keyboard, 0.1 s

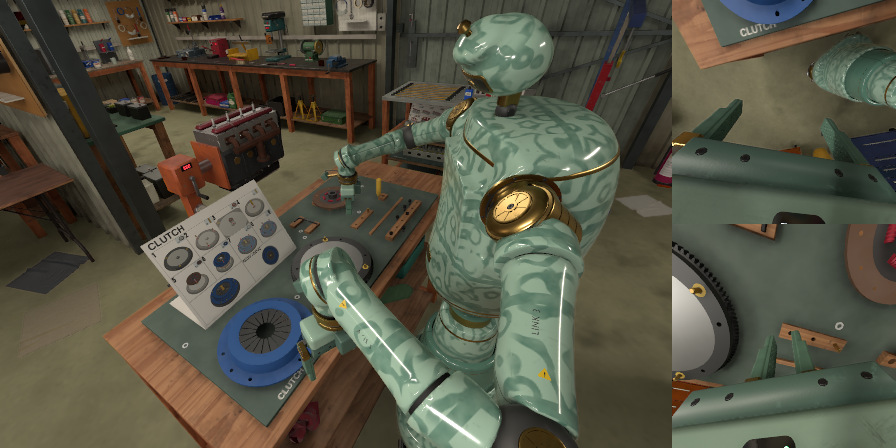R 3 655 976, -1 100 0, 8 0 100, 22. L -32 543 321, 0 100 0, 87 0 49, 110. Base. Camera 750, -4 59 80, 100 7 0

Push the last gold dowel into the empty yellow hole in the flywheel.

R> d15 f3 w17
